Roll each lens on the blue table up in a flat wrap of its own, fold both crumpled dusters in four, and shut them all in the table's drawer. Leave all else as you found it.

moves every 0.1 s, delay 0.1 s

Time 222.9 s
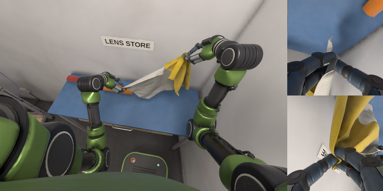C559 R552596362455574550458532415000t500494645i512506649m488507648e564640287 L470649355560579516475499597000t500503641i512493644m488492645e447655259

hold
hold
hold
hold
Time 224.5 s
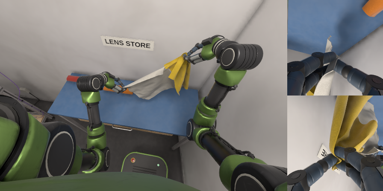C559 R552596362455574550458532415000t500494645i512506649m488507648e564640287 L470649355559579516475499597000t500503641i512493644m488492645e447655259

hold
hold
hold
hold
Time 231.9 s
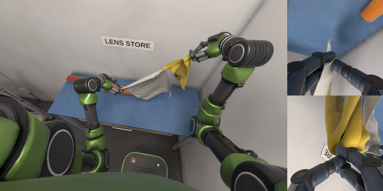C559 R556593363455574550458532415000t500507639i512509650m488495643e567638289 L465652355560578516475499597000t500502641i512493646m488490646e447655257

R504497499t500512492i500469483m500486492 L502499500500499501500t500484490i500518491m500521490
R502500499502501500500t500510494i500471485m500488493 L511494501500499500500t500486492i500515492m500519491
R498506499502502501500t500508495i500472486m500489494 L523485502501498498500t500488493i500514493m500517492
R495511498503502503500t500507496i500473487m500490495 L532477503502498497500t500489494i500513494m500516493
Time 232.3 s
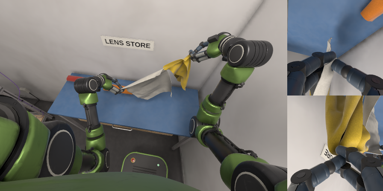C559 R556593363455574551457532415000t500507639i512510651m488496644e567638289 L467651355560579516475499597000t500502641i512493646m488490646e447655257

R494516498502502504500t500506496i500474487 L538469505502497495500t500490495i500512494m500515494
R495519497502503506500i500476487m500491495 L540463506502497493500
R498521497500505509500t500506497m500492496 L539458508502496491500i500511495m500512495
R502522497499506512500i500479489 L535455509501495488500t500491496
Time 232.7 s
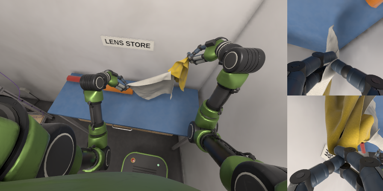C559 R554597363454571553454533417000t500506639i512507650m488495644e565642283 L477643357562576519472499596000t500502641i512493646m488493646e447655261

R506522497498507514500t500506497 L531452510501494487500
R508521496497507514500m500493496 L528450510500494486500
R509521496497508515500 L526449510500494486500
R510520496496508514500 L524448509500494487500
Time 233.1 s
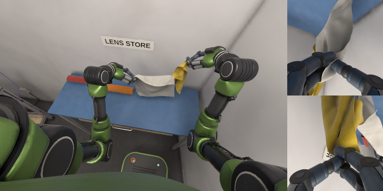C559 R555604362449565556445524420000t500506639i512507650m488495644e565646275 L487629360570567524466502594000t500502642i512493646m488493646e449654271

R510520496496508515500 L523448509500494487500
R509520496496507514500 L522448509500494487500
R508521496497508514500 L523448508500494487500
R506521496497507514500 L523448508500495487500
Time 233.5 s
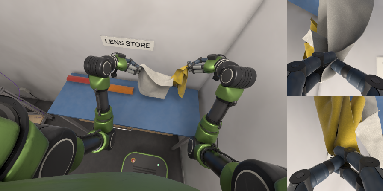C559 R558610361444559557435512425000t500506639i512507650m488495644e565649267 L495613363577557528461507592000t500502642i512493646m488493646e451651283

R503522497499506512500 L525449507501496486500
R501522497501504510500 L525449506503497486500
R498522498503502507500 L526450506504498486500
R496522498504501505500 L526449505505499486500
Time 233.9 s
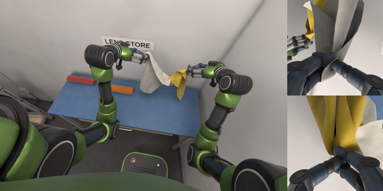C559 R560617361440552560430501429000t500506639i512506650m488495644e563652259 L502597366583546533458512590000t500502642i512493646m488493646e455646294

R493522498504500504500t500505498 L526449505505500485500
R491523499504500504500 L526450504505500485500
R489523499504500505500 L527450504504500485500
R487523500505500505500 L527450504504500485500
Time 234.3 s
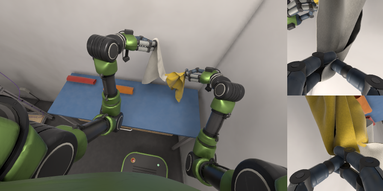C559 R558624361438547563429500429000t500506640i512506650m488495644e561654251 L511582368588531535459514590000t500502642i512493646m488493646e460642302

R486524500505500505500 L527449503505500485500
R485523500505500504500 L526451502505499486500
R486519500504500503500 L522459501504499488500
R489514500503500502500 L517468501503499491500
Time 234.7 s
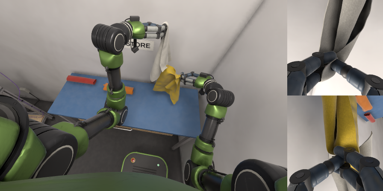C559 R554631361435540565429500429000t500506640i512506650m488495644e558655242 L519566370592516536461516591000t500502642i512493646m488493646e466636308

R492509499 L510481500502500494500
R496504499501500501500
L501496499
R499500499
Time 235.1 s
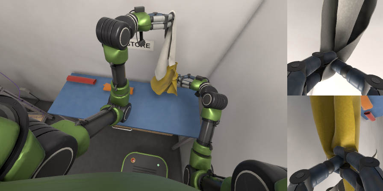C559 R551635361435538566429500429000t500506640i512506650m488495644e556655239 L524558370592507537462517591000t500502642i512493646m488493646e469633311

hold
hold
Rt500504498i500482490m500495497
Rt500493502i500493494m500506500
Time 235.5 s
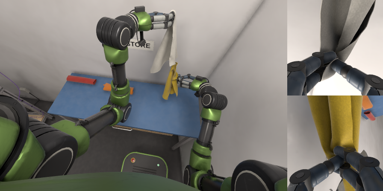C559 R551635361434537566429500429000t500506640i512506650m488495644e557655238 L524558370593507537462517591000t500502642i512493646m488493646e470633311

Rt500478506i500509497m500521503
Rt500473506i500514497m500527503
Rt500468507i500518498
Rt500471506i500513500m500522505
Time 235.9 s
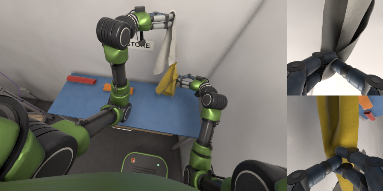C559 R551635361434537566429500429000t500498640i512511647m488501642e557655238 L524558370593507537462517591000t500502642i512493646m488493646e470633311

Rt500482501i500506500
hold
Rt500495500
Rt500499501m500501500
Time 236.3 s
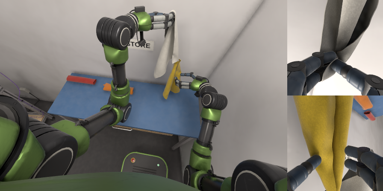C559 R551635361434537566429500429037t500468646i512523646m488522647e557655238 L524558370593507537462517591000t500502642i512493646m488493646e470633311

Rt500502501
Rt500504500
Rt500505500
Rt500506500
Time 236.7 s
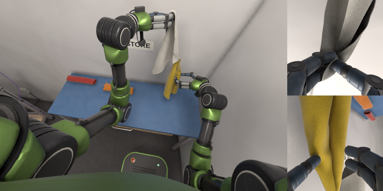C559 R551635361434537566429500429037t500469646i512523646m488523647e557655238 L524558370593507537462517591000t500502642i512493646m488493646e470633311

Rt500505500
Rt500504500
Rt500503499
hold
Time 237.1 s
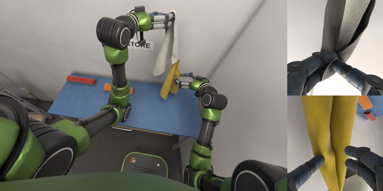C559 R551635361434537566429500429030t500475646i512523646m488523647e557655238 L524558370593507537462517591000t500502642i512493646m488493646e470633311

R499499499
hold
hold
R506502492t500496500i500503500m500503499
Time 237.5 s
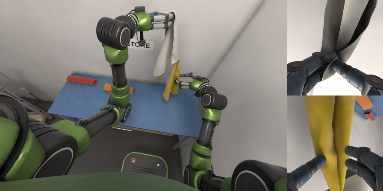C559 R551635362434537566429500429028t500477645i512523646m488523647e557655238 L524558370593507537462517591000t500502642i512493646m488493646e470633311

R514507484501500501500t500494500i500504500m500504499
R521518473502501502500t500489500i500507500m500508500
R523529466504501504500t500492500i500504500m500504500
R517543465505502505500t500491500i500505500m500505500
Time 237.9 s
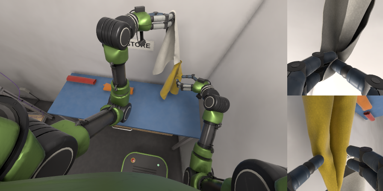C559 R555638357434536566429500429040t500470645i512528646m488528646e554655231 L524558370593507537462517591000t500502642i512493646m488493646e470633310

R509555469505503505500t500492500i500504500m500504500
R502562476505504505500t500498500
R499564482505504505500t500501500
R499556487504504504500
